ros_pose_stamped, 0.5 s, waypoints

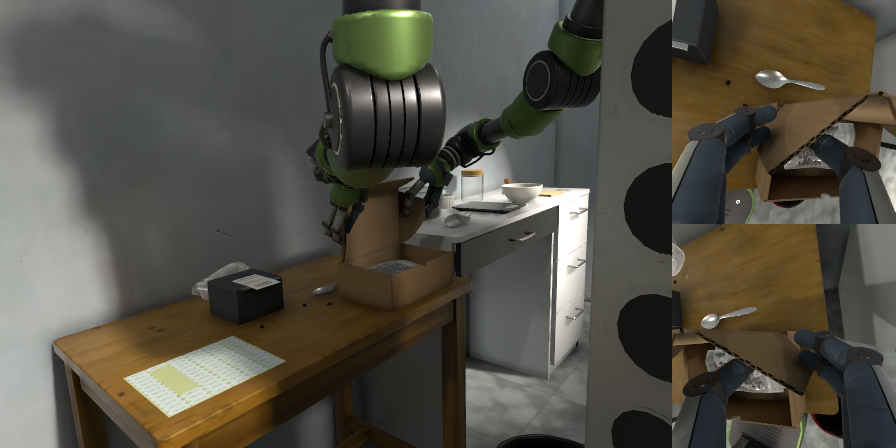R 659 -208 163, 33 38 -86, 30 -91 -29, 24, tips 0 -21 146, 12 18 146, -12 21 147. L 565 40 163, 51 -6 -86, 38 -88 29, 15, tips 0 15 144, 12 -15 146, -12 -19 147. Base. Camera -295 456 351, 89 -42 -18, -43 -90 -6
right_pose: {position: {x: 0.6595, y: -0.2077, z: 0.1630}, orientation: {x: -0.957, y: -0.123, z: -0.197, w: 0.174}}
right_gripper: {position: 0.0237}
right_thumb: {thumb_x: 0.0000, thumb_y: -0.0214, thumb_z: 0.1462}
right_index: {index_x: 0.0115, index_y: 0.0179, index_z: 0.1462}
right_middle: {middle_x: -0.0115, middle_y: 0.0207, middle_z: 0.1474}
left_pose: {position: {x: 0.5651, y: 0.0401, z: 0.1625}, orientation: {x: 0.937, y: 0.227, z: 0.248, w: 0.094}}
left_gripper: {position: 0.0155}
left_thumb: {thumb_x: 0.0000, thumb_y: 0.0152, thumb_z: 0.1442}
left_index: {index_x: 0.0115, index_y: -0.0153, index_z: 0.1457}
left_middle: {middle_x: -0.0115, middle_y: -0.0195, middle_z: 0.1465}
base: {forward: 0.0000, left: 0.0000, turn_left: 0.000}

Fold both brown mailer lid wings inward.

right_pose: {position: {x: 0.6652, y: -0.2104, z: 0.1614}, orientation: {x: -0.938, y: -0.225, z: -0.226, w: 0.138}}
right_gripper: {position: 0.0190}
right_thumb: {thumb_x: 0.0000, thumb_y: -0.0188, thumb_z: 0.1448}
right_index: {index_x: 0.0115, index_y: 0.0199, index_z: 0.1462}
right_middle: {middle_x: -0.0115, middle_y: 0.0138, middle_z: 0.1455}
left_pose: {position: {x: 0.5681, y: 0.0460, z: 0.1609}, orientation: {x: 0.956, y: 0.125, z: 0.262, w: 0.051}}
left_gripper: {position: 0.0183}
left_thumb: {thumb_x: 0.0000, thumb_y: 0.0168, thumb_z: 0.1442}
left_index: {index_x: 0.0115, index_y: -0.0167, index_z: 0.1453}
left_middle: {middle_x: -0.0115, middle_y: -0.0216, middle_z: 0.1466}
base: {forward: -0.0001, left: -0.0001, turn_left: 0.000}
